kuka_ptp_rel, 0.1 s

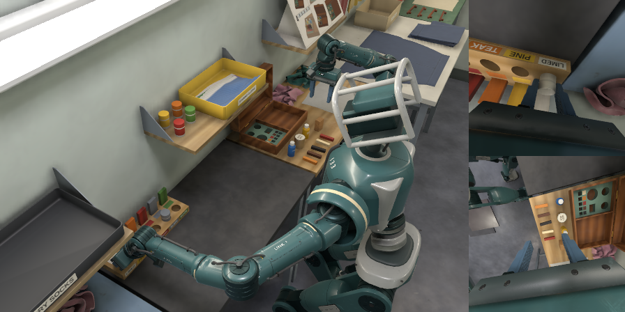R joints 135 69 -94 116 -57 116 -35, 311 -304 1082, 0 -1 -100, 100 -1 0, 58. L joints 89 71 -96 72 90 -48 2, 587 529 850, 58 0 -82, 0 100 0, 32. Torso joints 285. Base. Camera -134 1045 1958, 40 -65 -65, -85 -52 0

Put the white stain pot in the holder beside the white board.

L: GRIP(46.8)
